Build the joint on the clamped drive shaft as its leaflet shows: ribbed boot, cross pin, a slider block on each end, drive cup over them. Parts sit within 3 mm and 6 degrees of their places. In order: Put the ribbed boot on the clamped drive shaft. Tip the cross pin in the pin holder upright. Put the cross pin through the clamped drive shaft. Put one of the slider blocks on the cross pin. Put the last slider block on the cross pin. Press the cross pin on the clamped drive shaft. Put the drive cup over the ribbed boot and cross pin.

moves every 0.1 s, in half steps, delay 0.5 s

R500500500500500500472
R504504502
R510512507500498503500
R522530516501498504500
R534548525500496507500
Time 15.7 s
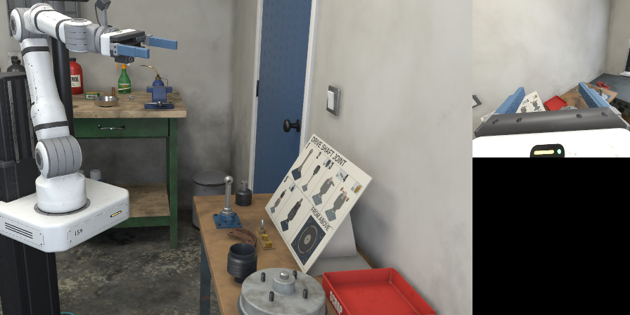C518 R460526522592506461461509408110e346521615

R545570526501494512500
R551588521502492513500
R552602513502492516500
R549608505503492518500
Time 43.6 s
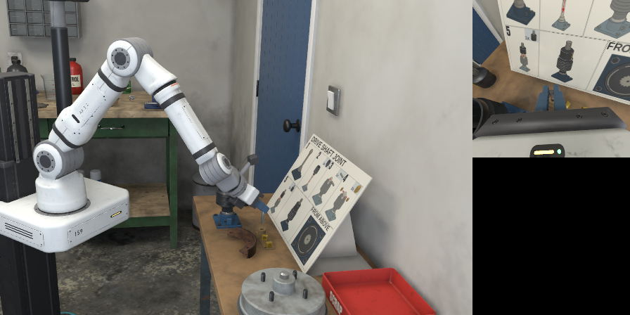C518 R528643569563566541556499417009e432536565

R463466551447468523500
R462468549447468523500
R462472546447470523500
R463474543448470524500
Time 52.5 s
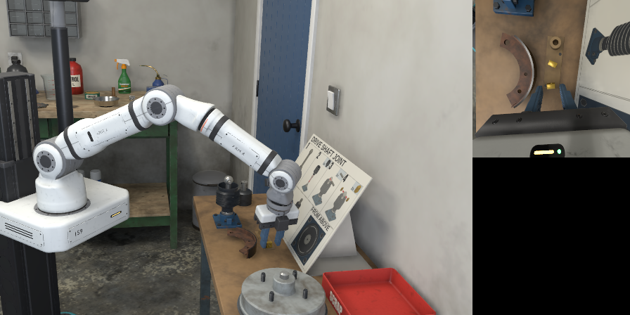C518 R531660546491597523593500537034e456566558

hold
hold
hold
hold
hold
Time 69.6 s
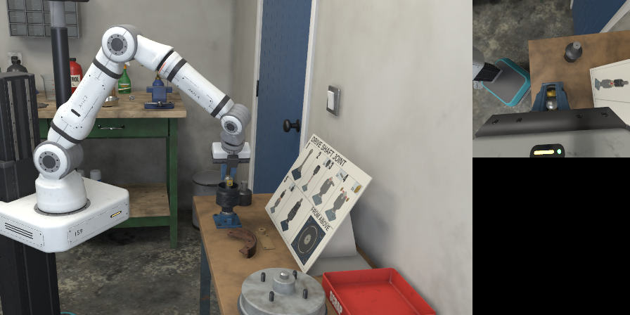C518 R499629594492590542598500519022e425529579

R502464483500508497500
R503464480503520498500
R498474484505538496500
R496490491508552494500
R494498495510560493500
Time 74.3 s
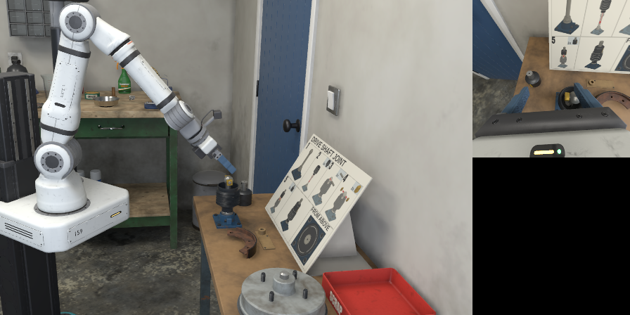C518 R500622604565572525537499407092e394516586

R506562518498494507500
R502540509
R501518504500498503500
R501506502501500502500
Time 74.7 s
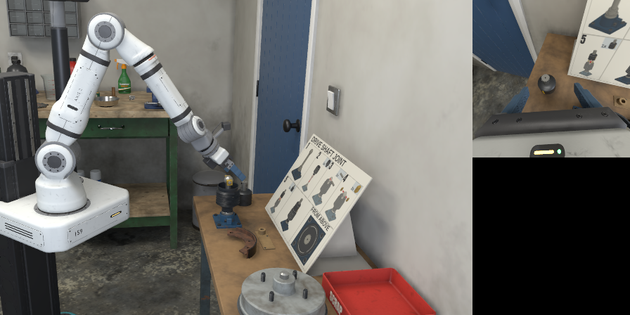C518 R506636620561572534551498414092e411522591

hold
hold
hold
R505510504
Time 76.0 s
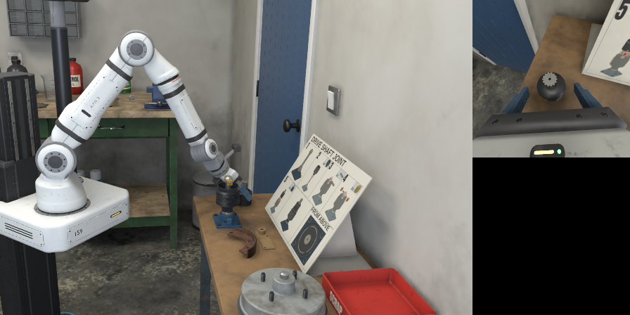C518 R512655627556575535554500416092e430533596

R500498500500500500490
R500498500500500500490
R500498500500500500490
hold
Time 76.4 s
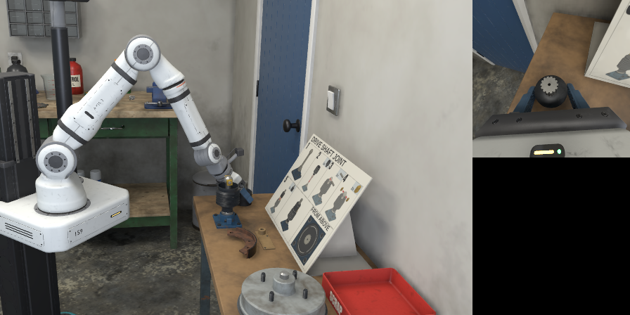C518 R515659628556575535554499416058e434536598

hold
hold
hold
R500496500
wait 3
R500484500
R499470498502502499500
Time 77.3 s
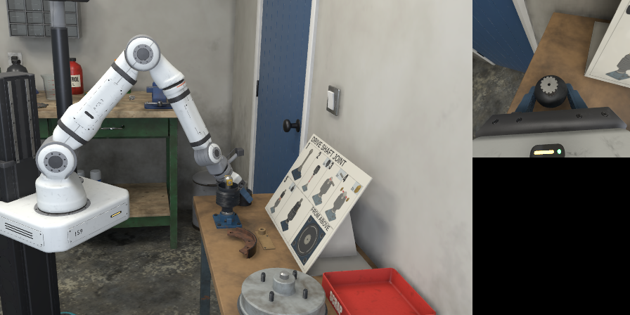C518 R515659628556575535554499416058e434536598

R494444489500508500500
R490422477497518502500
R486404458492536506500
R481402442490552507500
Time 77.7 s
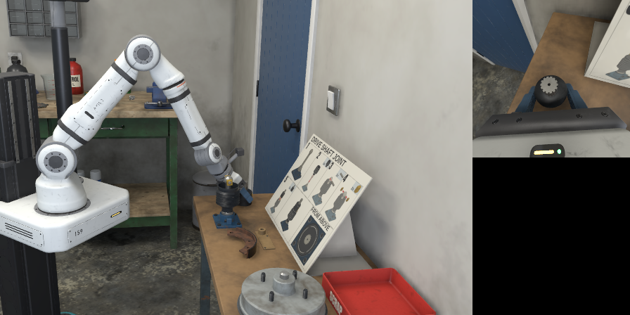C518 R515659628556575535554499416058e434536598

R478406434490560507500
R478410431490562507500
R479418433492564506500
R479428433494564505500
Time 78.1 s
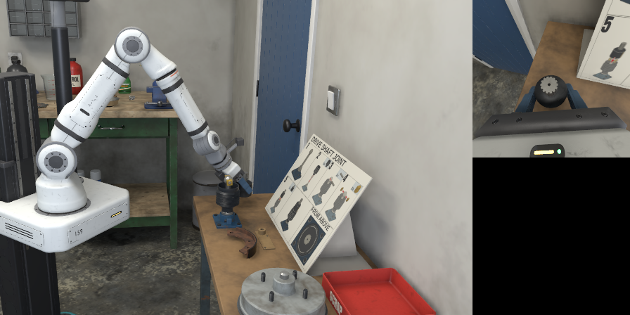C518 R514647625557576529547499412058e427531596

R478438434494564502500
R477448437494564505500
R480458440494566505500
R481470442494564505500
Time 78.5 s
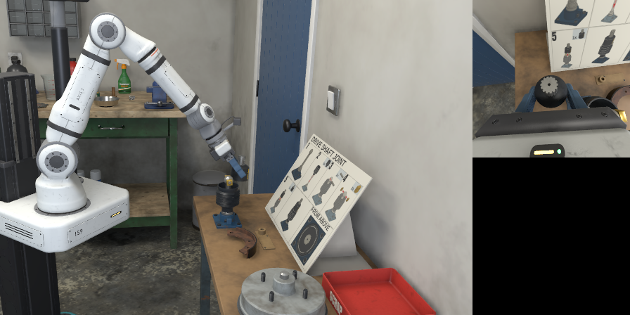C518 R510629612559580500508494401058e410522595

R482480443491562504500
R480490447491558504500
R487502462492542503500
R491510479497524502500
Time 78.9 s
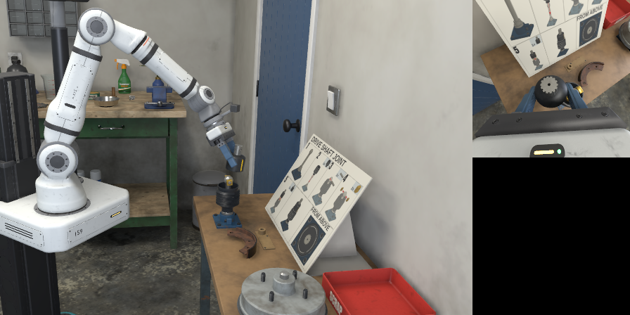C518 R506618599551582473465490407058e403519594

R497508492
R499504498
hold
hold
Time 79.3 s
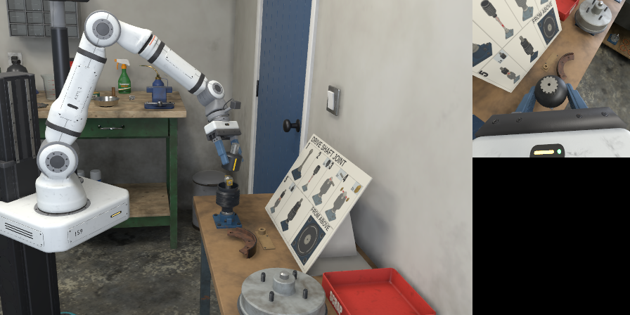C518 R503615588533581451431485429058e406520595

R497496500
hold
hold
hold
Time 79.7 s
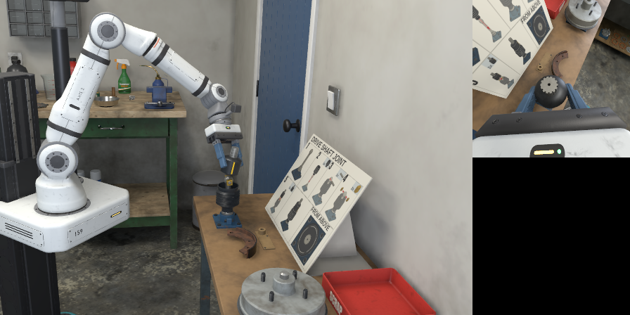C518 R503617587529581449427484433058e409521596

hold
hold
R498498501
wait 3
R498498501
R498504501497500500500
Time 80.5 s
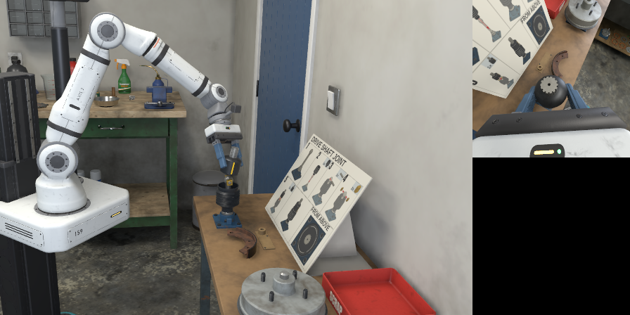C518 R503617587529581449427484433058e409521596

R500508503
R500508503
R498508501
R497508500
R500508500
R500506500
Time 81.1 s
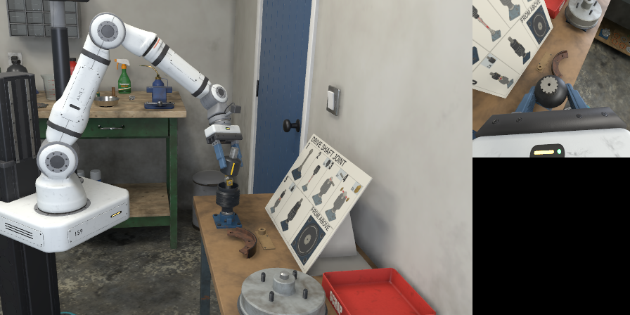C518 R503618587529581448427484433058e410522596

R498504501
R496500501
R494498499500500497500
R493496498502500489500
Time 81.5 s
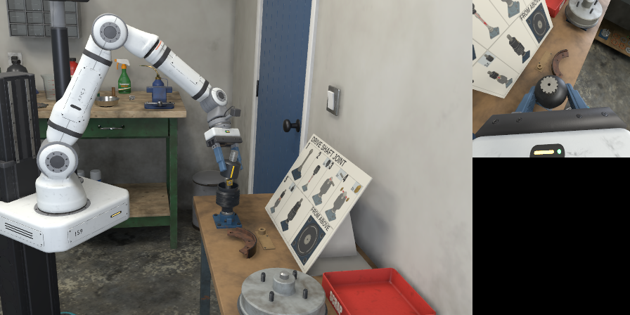C518 R502620587529580448427483433058e411522596

R492496499503500480500
R493496500504500472500
R493498500504500469500
R493498500505500471500
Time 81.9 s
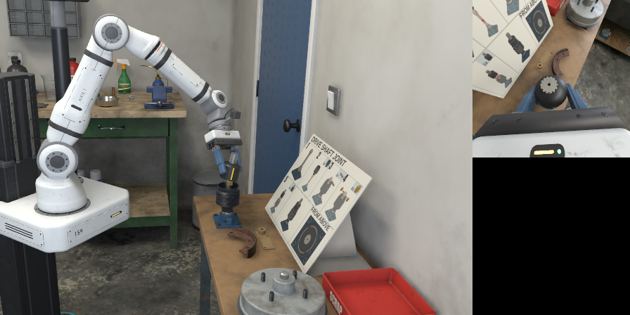C518 R503622587529580448427483434058e412523597

R496498501504500479500
R497500502
R501502502500500503500
R501502502499500508500
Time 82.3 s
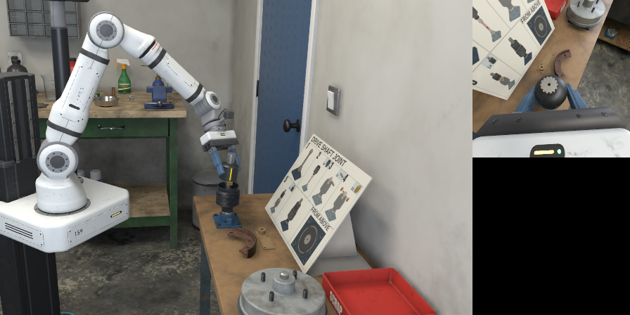C518 R501622587539577450426493433058e408521596

R503504500497500510500
R502506499498500507500
R500510500
R500508500
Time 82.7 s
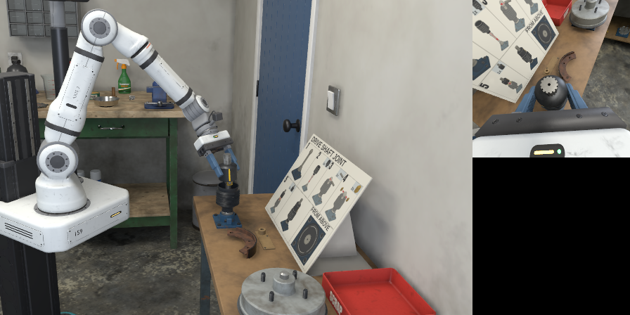C518 R501622587550572452426507433058e404519595

R498508501500500500500
R498508501
R497510500
R497510500498500501500
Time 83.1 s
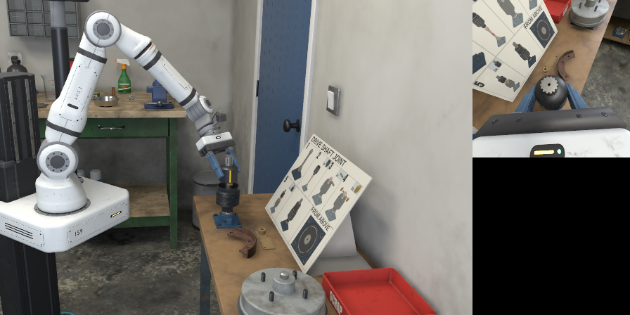C518 R501624587545575451426501433058e407520595

R500510500
R500508500
R498508501
hold
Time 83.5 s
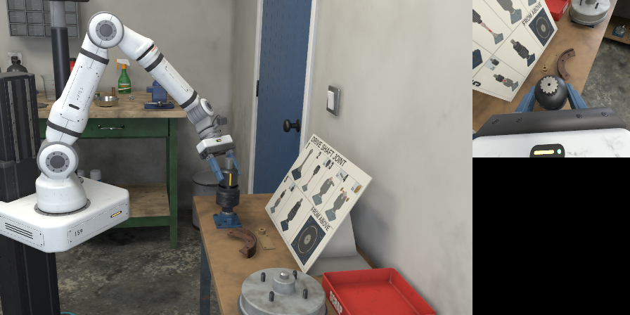C518 R501626587545575451426501433058e408521596

hold
hold
R500502500500500500520
hold
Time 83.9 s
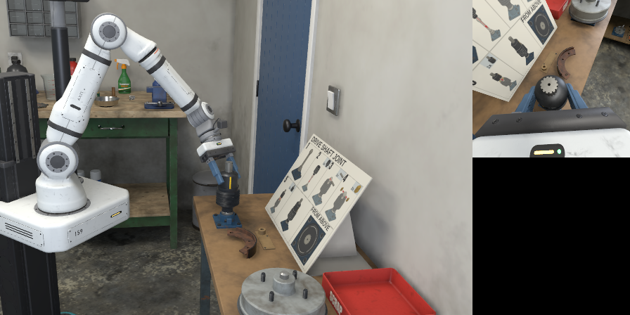C518 R502629587544575451426500433058e410522596

hold
hold
hold
hold
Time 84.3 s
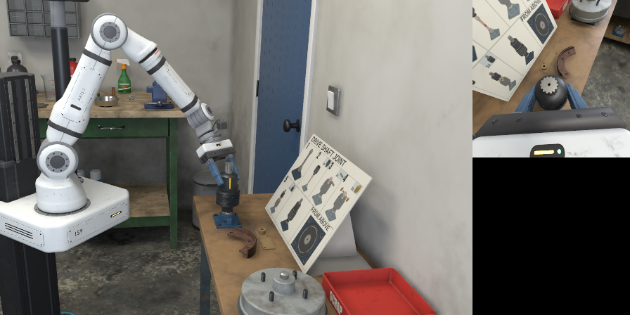C518 R501629587544575451426500433058e411522597

R498498501
R495492504
R490482510
R481466522
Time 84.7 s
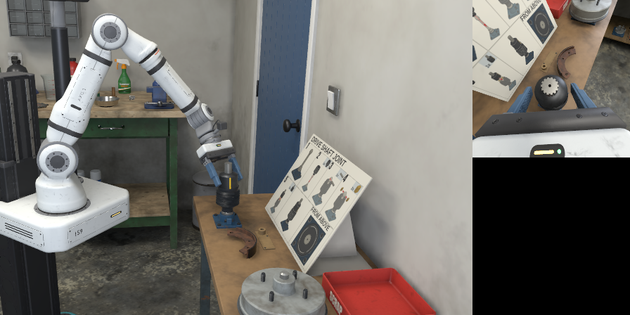C518 R501630587545575451426500433078e411522597

R473448533
R466432541
R464424542
R466426538
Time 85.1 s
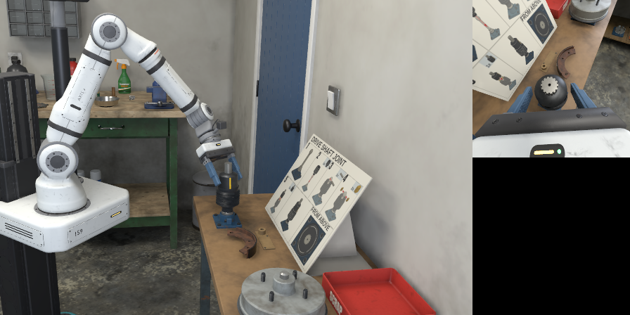C518 R501629587544575451426500433078e410522597

R470434533
R480452523
R489470516
R495486506
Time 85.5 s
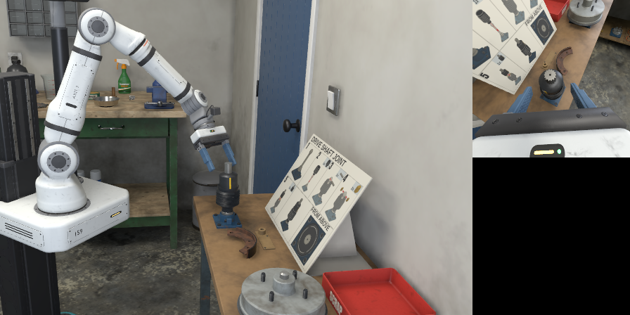C518 R495618594545575451426500433078e402519596

hold
hold
hold
hold
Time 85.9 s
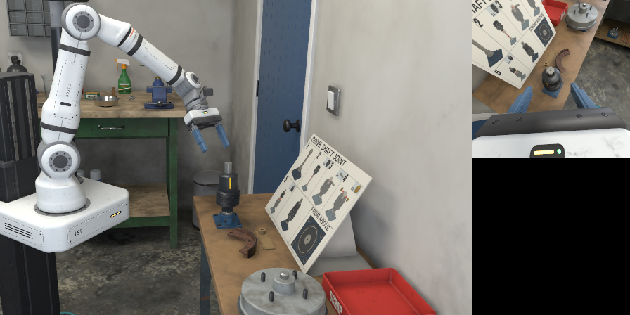C518 R489606600545575451426500433078e392516595

hold
hold
hold
hold
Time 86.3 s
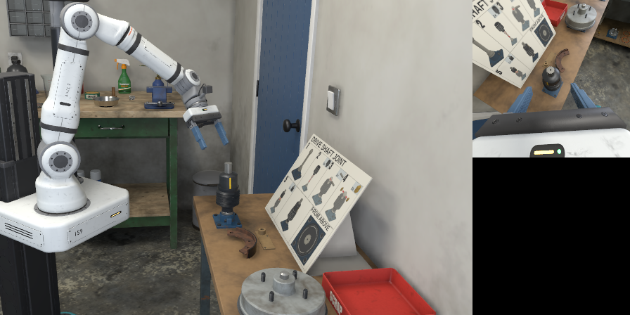C518 R489605600544575451426500433078e390516594

hold
hold
hold
hold
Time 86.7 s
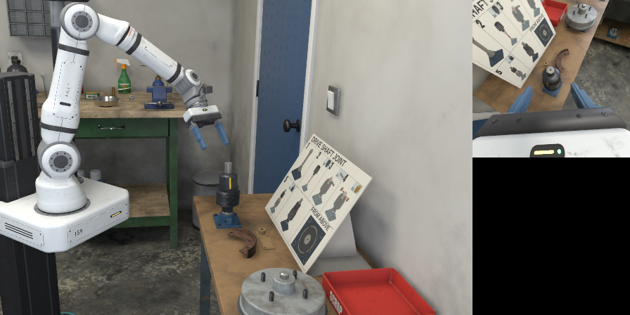C518 R489605600544575451426500433078e390516594

hold
hold
hold
hold
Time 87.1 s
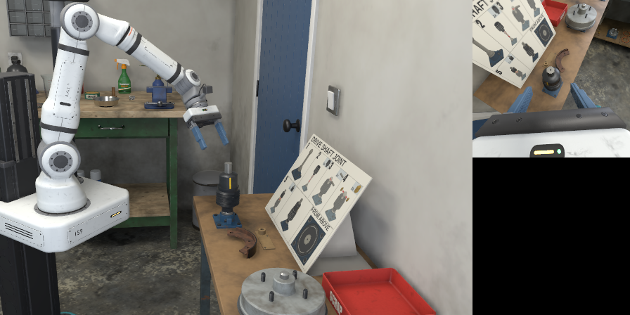C518 R489605600544575451426500433078e390516594

done
